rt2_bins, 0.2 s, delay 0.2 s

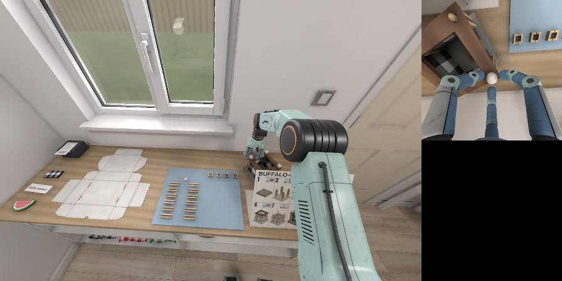R 614 6 150, 1 1 -100, 56 83 1, 32, tips 0 -24 147, 21 12 147, -20 12 146. Base. Camera 55 215 790, 73 5 -69, 6 -100 0

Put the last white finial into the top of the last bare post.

0 124 145 135 128 128 121 197 128 128 128 128 128 128 128 128 128 128 128 128
